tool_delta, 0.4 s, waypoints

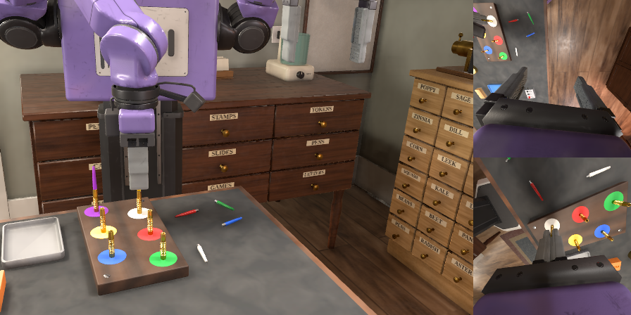R -140 302 668, 0 100 0, 20 0 -98, 4. L 128 88 660, 0 100 0, 97 0 22, 94. Camera 1179, 2 36 93, 100 -5 0

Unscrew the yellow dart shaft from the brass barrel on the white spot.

R500500498500500437496 L501500500
